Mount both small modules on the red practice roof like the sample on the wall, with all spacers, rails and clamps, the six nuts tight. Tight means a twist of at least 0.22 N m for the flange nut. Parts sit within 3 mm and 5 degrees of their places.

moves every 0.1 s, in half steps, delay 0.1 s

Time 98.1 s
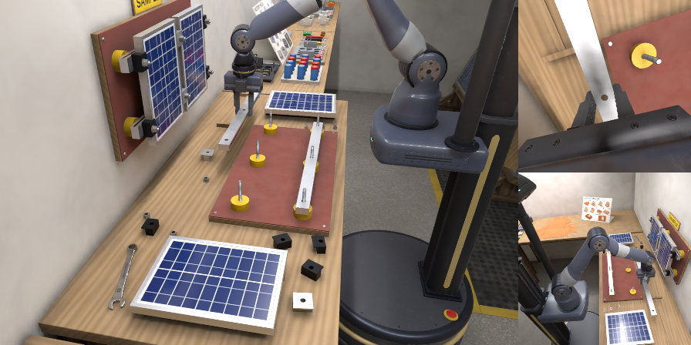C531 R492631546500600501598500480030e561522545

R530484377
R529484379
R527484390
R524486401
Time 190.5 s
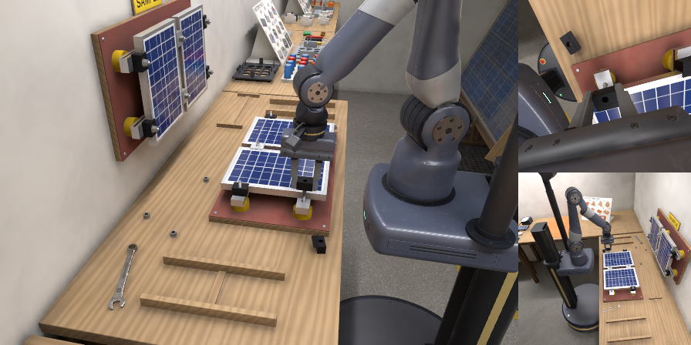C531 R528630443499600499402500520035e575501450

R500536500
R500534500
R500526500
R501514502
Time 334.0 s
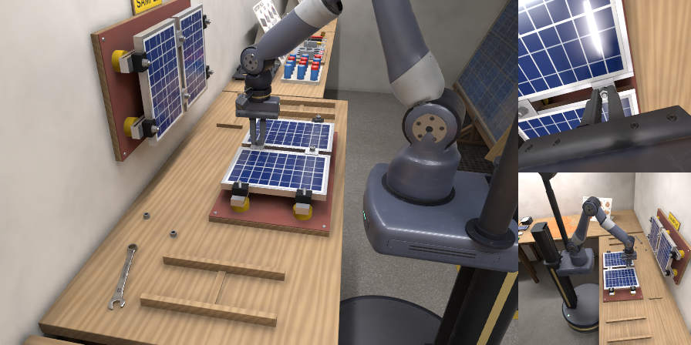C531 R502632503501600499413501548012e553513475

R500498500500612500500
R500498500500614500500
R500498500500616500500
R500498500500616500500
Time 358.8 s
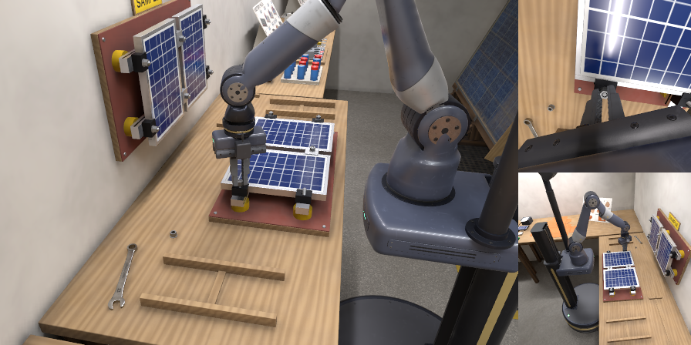C531 R491631451500600500600500504012e549511452

R501500502500620500500
R501500502498616501500
R501500502498616501500
R501500502500618500500
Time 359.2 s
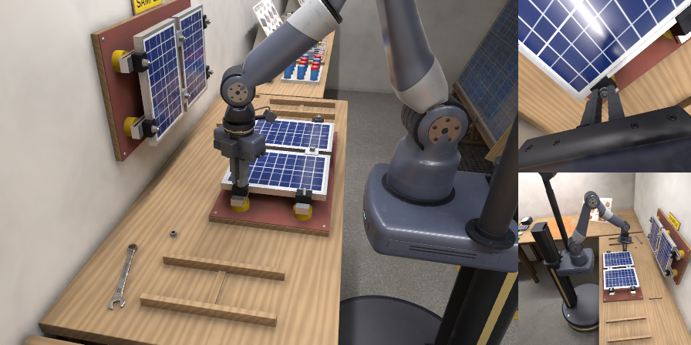C531 R491631451500600500566500425012e549511452

R501500504500620500500
R501500504498618501500
R501500504498616501500
R503500503500618500500
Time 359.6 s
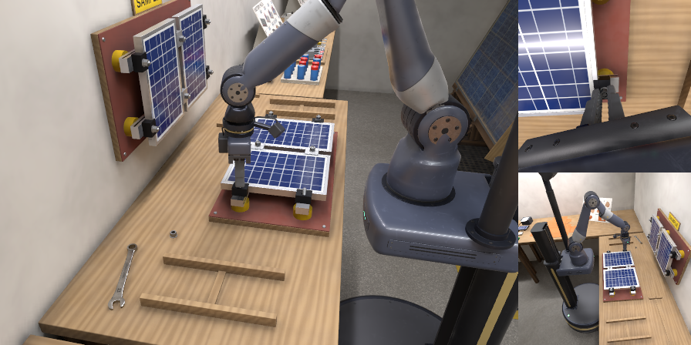C531 R491632451500600500482500402012e549511452

R503500503500618500500
R503500503498616501500
R503500503500620500500
R503500503500618500500
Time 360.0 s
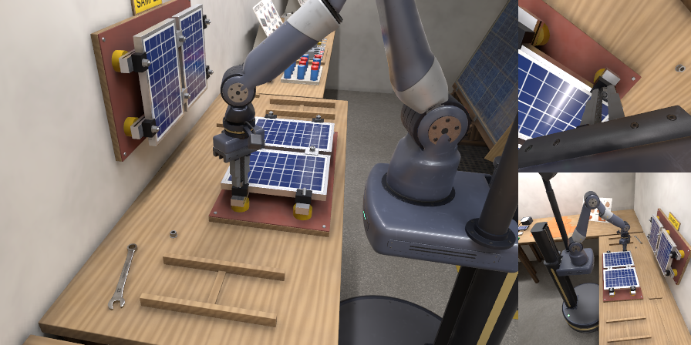C531 R491632451500600500412500453012e549511452

R502500501498616501500
R502500501498616501500
R502500501498618501500
R502500501499616498500
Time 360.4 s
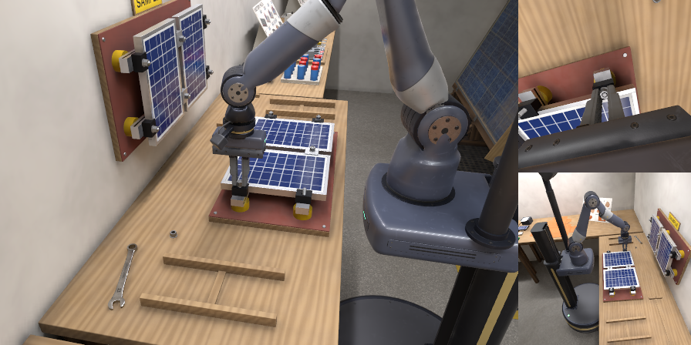C531 R491632451500600500408500538012e549511452

R502500501499618498500
R502500501498618501500
R502500501498612501500
R502500501500568500500
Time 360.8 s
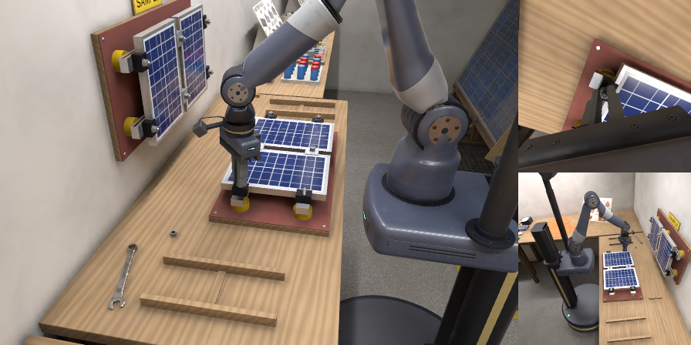C531 R491632451500600500470500595012e549511452

R502500501500524500500
hold
hold
R502500499500498500510
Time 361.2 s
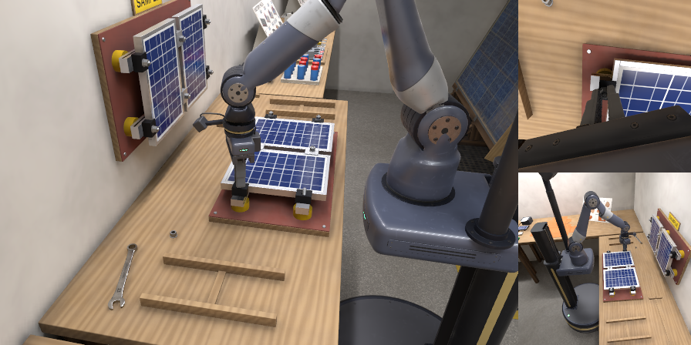C531 R491632451500600500480500598012e549511452

R502500501500488500508
R502498501500448500500
R502498501500408500500
R501496502500390500500
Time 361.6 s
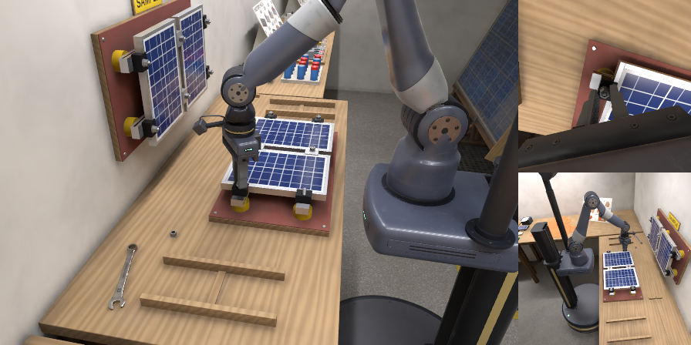C531 R491632451500600500446500584020e549511452

R501496502500386500500
R501498502501386502500
R501498502501386502500
R502498501500386500500
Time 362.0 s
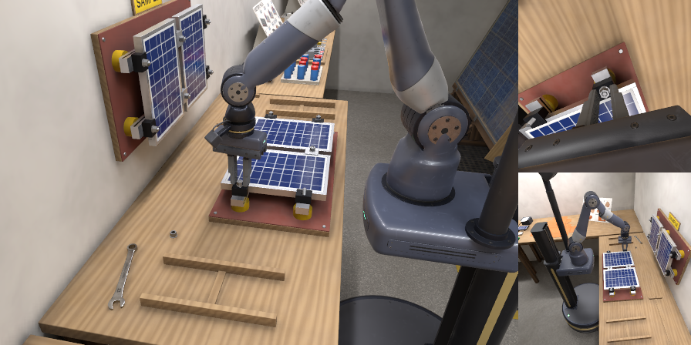C531 R491631451500600500401500513020e550511452

R502500499500386500500
R500500500500384500500
R501498502502386499500
R501498502502386501500
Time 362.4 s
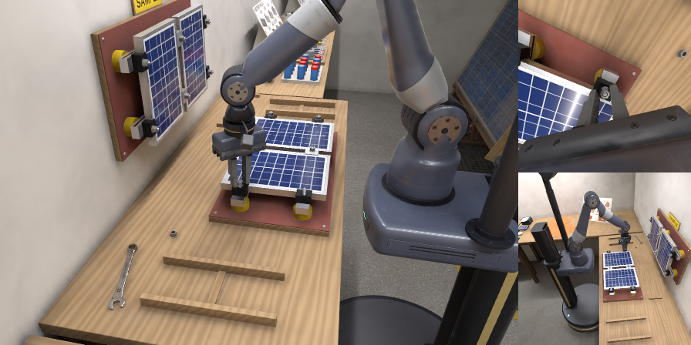C531 R491631451500600500426500433020e549511452

R502500499501384502500
R502500499500384500500
R501498502500386500500
R501498502500386500500
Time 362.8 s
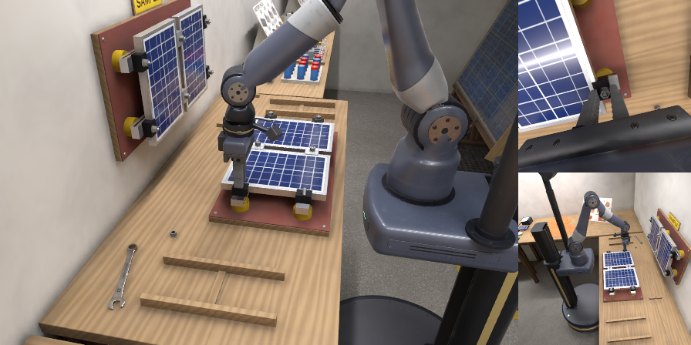C531 R491631451500600500503500400020e550511452

R502498501500384500500
R502500499502384499500
R500500500502386501500
R500500500500384500500
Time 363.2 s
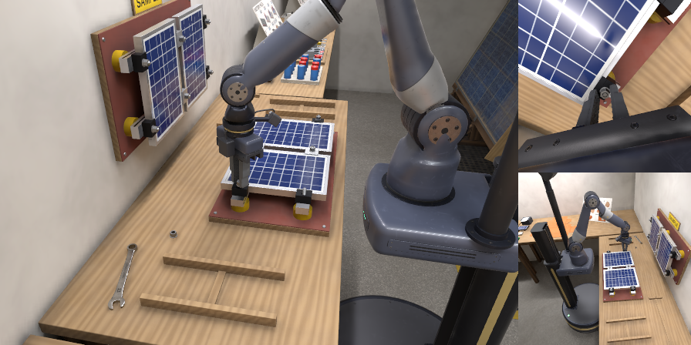C531 R491631451500600500579500438020e549511452

R502498501500384500500
R502498501500386500500
R502498501500384500500
R502500501501382502500
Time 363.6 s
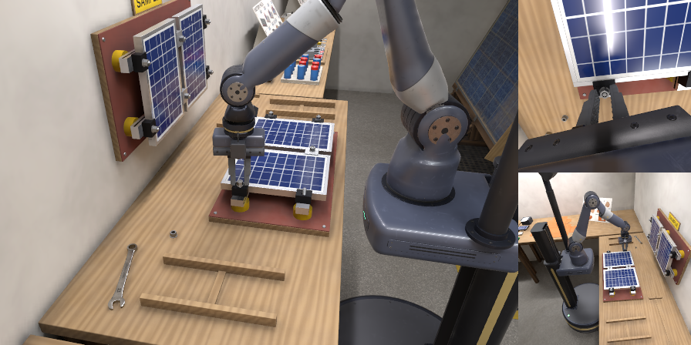C531 R491631451500600500598500521020e549511452

R502500501501394502500
R502498499500436500500
R500498500500476500500
hold
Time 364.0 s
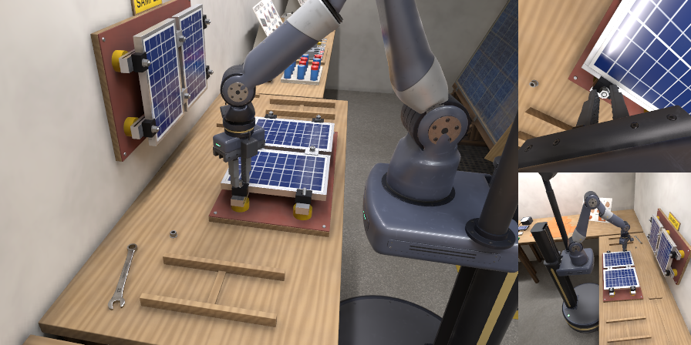C531 R491631451500600500575500566020e550511452

hold
R502500501500504500480
R502500501500512500500
R502498501500552500500
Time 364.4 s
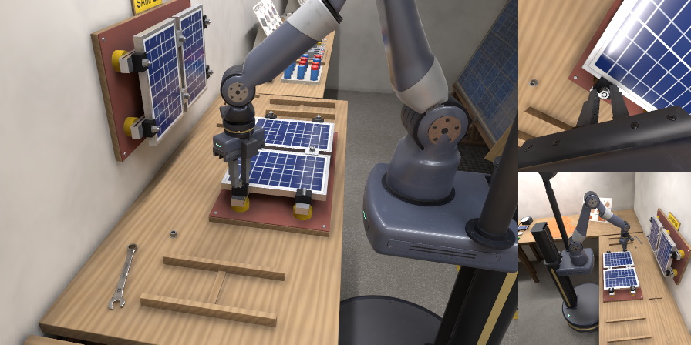C531 R491631451500600500577500564020e549511452

R501498502500594500500
R500500500500610500500
R502500499498612501500
R502500499498616501500
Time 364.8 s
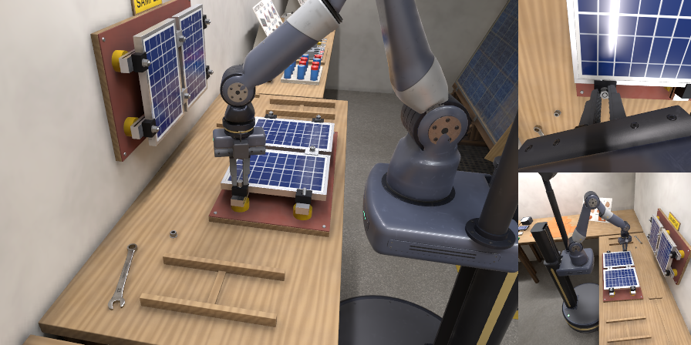C531 R491631451500600500600500492014e550511452

R502500499500616500500
R502500499500616500500
R500500500498614501500
R500500500498616501500
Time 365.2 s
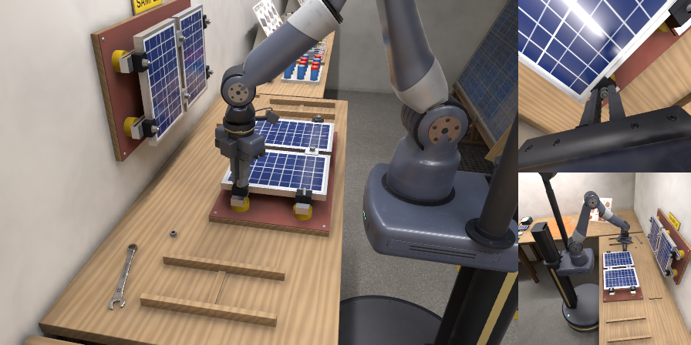C531 R491631451500600500557500418014e550511452

R500500500498614501500
R500500500498616501500
R501500502498616501500
R501500502498616501500
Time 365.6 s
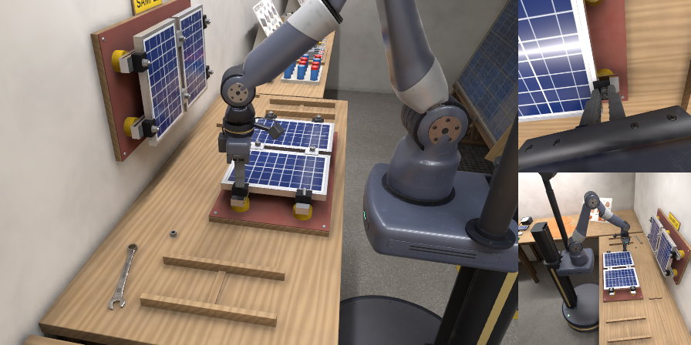C531 R491631451500600501474501403014e549511452

R501500502498614501500
R501500502498616501500
R501500502498614501500
R501500502501616502500
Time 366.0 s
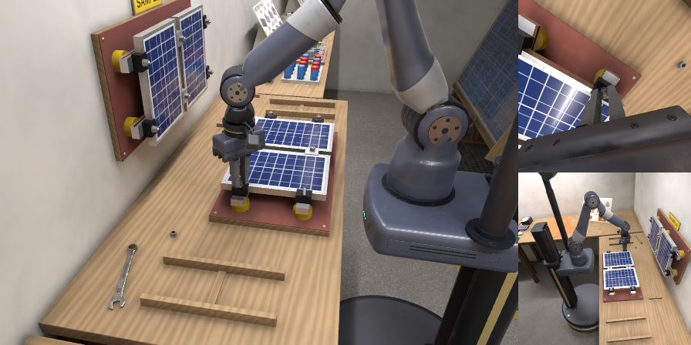C531 R491631451501600500410500457014e549511452

R501500504501614502500
R501500504498616501500
R501500504498614501500
R503500503500616500500
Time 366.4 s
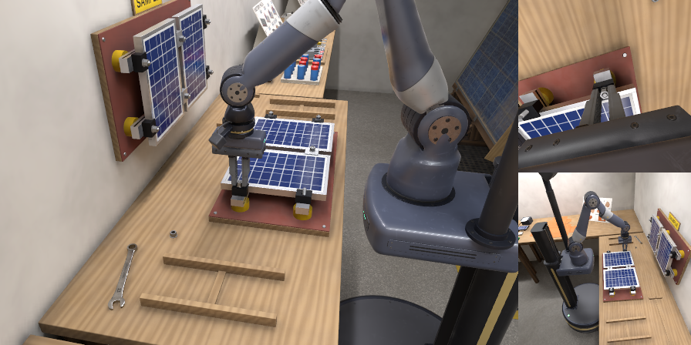C531 R491632451500600499409500541014e549511452

R503500503500616500500
R503500503500616500500
R503500503499608498500
R503500503499570498500
